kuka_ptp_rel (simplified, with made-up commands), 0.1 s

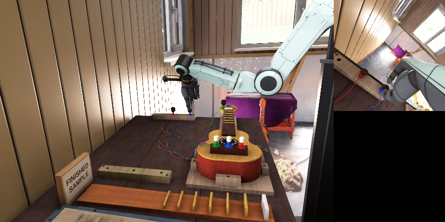R joints 51 25 83 -43 -102 71, 328 -521 72, -10 0 -99, -70 -71 7, 10, tips 20 35 148, 21 76 150, 8 53 90, -13 48 80. Torso joints 709. Base. Camera 1000 447 397, -47 -84 -28, -87 50 -5

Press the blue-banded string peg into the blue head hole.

PTP_REL {A1 0.01, A2 -0.01, A3 -0.60, A4 0.08, A5 0.45, A6 0.41}
GRIP(4.9)
SET_thumb({thumb_x 0.1, thumb_y 1.7, thumb_z 0.0})
SET_index({index_x 0.3, index_y -3.1, index_z 0.1})
